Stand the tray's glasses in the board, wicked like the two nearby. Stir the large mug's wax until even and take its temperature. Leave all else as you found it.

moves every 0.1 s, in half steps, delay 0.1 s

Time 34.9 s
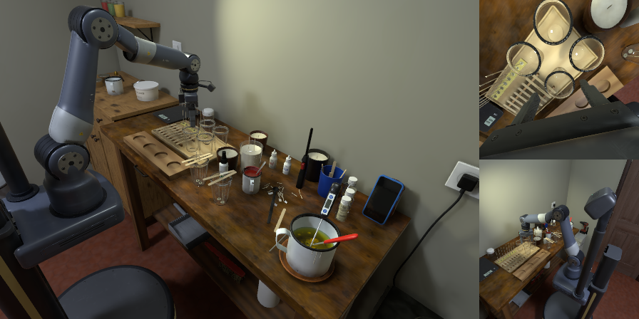C532 R454619507499600500526500403082e404525448

hold
R499498496
hold
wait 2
R496522498
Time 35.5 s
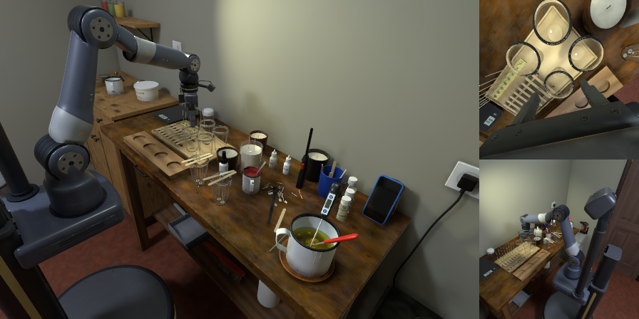C532 R454618507500600500526500403082e404525448

R493546497
R493554497
R498546497
R498532497
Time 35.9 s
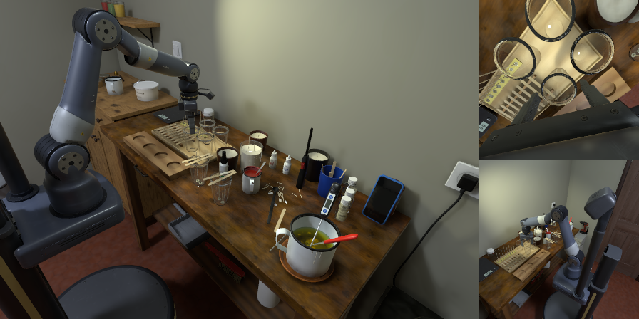C532 R453628506499600500526500403082e405526450

R501520497
R499510498
R499506498
hold
